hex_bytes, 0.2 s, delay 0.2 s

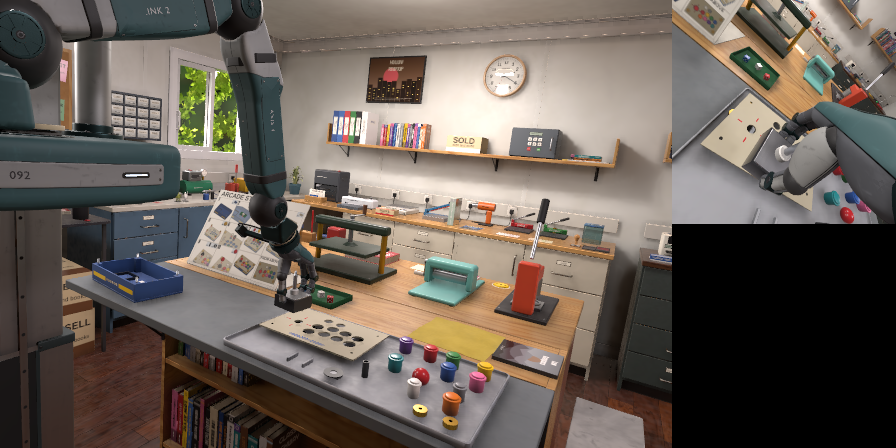R -64 331 965, 0 100 0, 62 0 78, 53, tips 15 11 124, 23 79 125, 7 79 125. Base. Camera 452, 1 16 99, 100 -9 0

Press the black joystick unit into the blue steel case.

80080080080080080098780080080080080080080080080069B800800
